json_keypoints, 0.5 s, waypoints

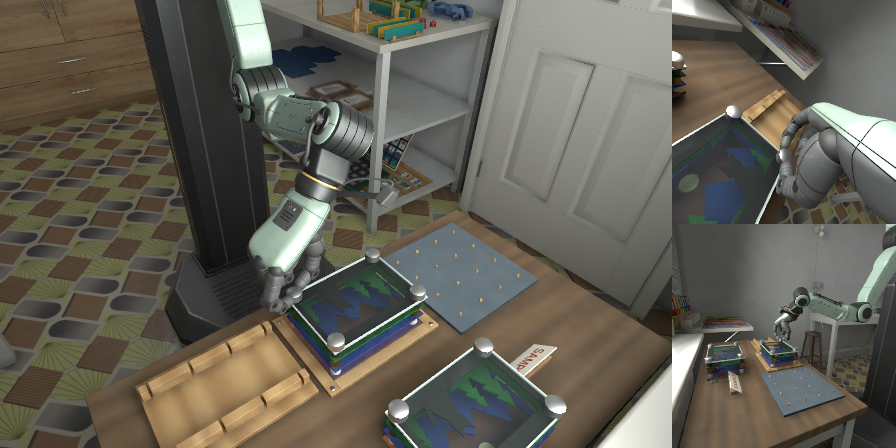R 628 -170 792, 0 0 -100, 18 -98 0, 7, tips 15 38 129, 29 73 131, 8 54 83, -13 51 74. Base. Camera 1057 -388 1304, -65 45 -61, 57 83 1
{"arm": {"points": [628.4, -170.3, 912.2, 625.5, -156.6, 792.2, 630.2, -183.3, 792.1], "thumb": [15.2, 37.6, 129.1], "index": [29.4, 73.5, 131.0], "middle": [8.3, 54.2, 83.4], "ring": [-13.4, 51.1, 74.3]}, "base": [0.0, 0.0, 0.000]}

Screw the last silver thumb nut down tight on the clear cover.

{"arm": {"points": [628.6, -170.1, 912.0, 625.3, -154.3, 792.0, 630.8, -185.3, 791.9], "thumb": [22.9, 34.6, 128.3], "index": [23.9, 78.1, 130.2], "middle": [8.3, 54.2, 82.6], "ring": [-13.4, 51.0, 74.0]}}
